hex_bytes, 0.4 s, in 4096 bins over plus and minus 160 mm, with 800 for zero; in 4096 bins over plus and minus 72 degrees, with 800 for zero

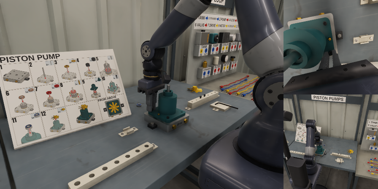R 41 296 663, 0 100 0, -66 0 -75, 14. Base. Camera 352, 0 34 94, 100 -1 0

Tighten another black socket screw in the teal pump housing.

8168318038028032DCC94800800800
